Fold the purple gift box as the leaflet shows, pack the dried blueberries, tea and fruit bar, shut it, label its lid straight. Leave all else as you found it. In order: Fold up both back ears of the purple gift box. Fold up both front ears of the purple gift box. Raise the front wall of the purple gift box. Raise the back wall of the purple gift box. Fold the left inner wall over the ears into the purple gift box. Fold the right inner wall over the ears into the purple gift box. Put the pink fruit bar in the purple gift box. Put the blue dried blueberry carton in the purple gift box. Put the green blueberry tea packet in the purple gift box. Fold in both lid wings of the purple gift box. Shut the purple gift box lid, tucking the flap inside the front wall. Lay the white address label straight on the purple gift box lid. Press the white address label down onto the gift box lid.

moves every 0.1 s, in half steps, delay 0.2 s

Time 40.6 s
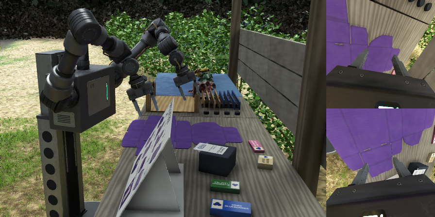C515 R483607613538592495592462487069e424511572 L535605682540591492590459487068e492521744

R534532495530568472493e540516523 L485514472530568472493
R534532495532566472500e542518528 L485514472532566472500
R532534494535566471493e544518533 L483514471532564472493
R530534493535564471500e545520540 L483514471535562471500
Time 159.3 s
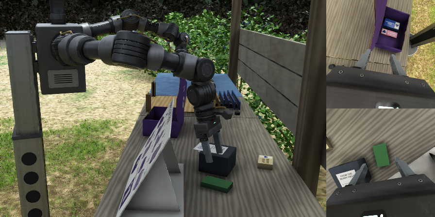C515 R539615512522597487449500414079e473525499 L521580707495583444401502512055e452510732

R507590495e518548514
R507584495
R506568496
R506550496
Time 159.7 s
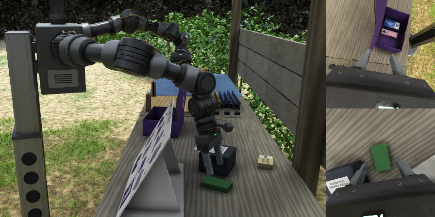C515 R540628511522597486449499414079e475532501 L521580707495583444401502512055e452510732

R504528497
hold
hold
hold
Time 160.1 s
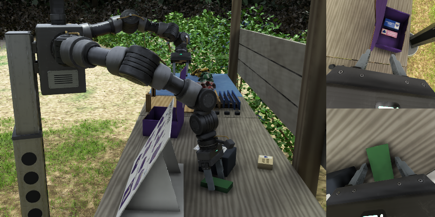C515 R542639510522597486449500414079e478537504 L521580707495583444401502512055e452510732

hold
hold
R500498500
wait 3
R498498499500500500496
hold
R500500500
